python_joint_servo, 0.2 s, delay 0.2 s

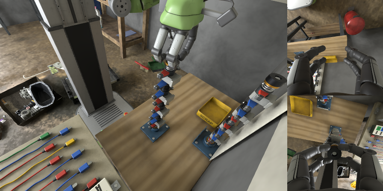R joints -23 15 81 11 53 -138 154, 549 8 1092, 0 0 -100, 20 -98 0, 16, tips 18 -18 130, 18 14 129, -18 12 129, -18 -15 130. L joints 69 -32 46 96 75 -131 -115, 293 439 939, 44 -10 -89, 21 98 0, 50, tips 19 33 147, 18 -33 147, -18 -33 147, -18 33 147. Torso joints 806. Base. Camera 708 -250 1285, -46 48 -75, 68 74 5
right.servo_j([-0.409, 0.265, 1.421, 0.197, 0.917, -2.402, 2.689])
right.gripper.move(0.016)
right.move_thumb(0.018, -0.018, 0.130)
right.move_index(0.018, 0.014, 0.129)
right.move_middle(-0.018, 0.012, 0.129)
right.move_ring(-0.018, -0.015, 0.130)
left.servo_j([1.204, -0.567, 0.800, 1.684, 1.307, -2.285, -2.016])
left.gripper.move(0.050)
left.move_thumb(0.019, 0.033, 0.147)
left.move_index(0.018, -0.033, 0.147)
left.move_middle(-0.018, -0.033, 0.147)
left.move_ring(-0.018, 0.033, 0.147)
torso.move(0.806)
base.move(0.000, 0.000, 0.000)

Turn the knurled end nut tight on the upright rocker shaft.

right.servo_j([-0.410, 0.271, 1.372, 0.263, 0.953, -2.454, 2.313])
right.gripper.move(0.025)
right.move_thumb(0.018, -0.021, 0.130)
right.move_index(0.018, 0.018, 0.129)
right.move_middle(-0.018, 0.016, 0.129)
right.move_ring(-0.018, -0.020, 0.130)
left.servo_j([1.204, -0.565, 0.799, 1.683, 1.307, -2.285, -2.016])
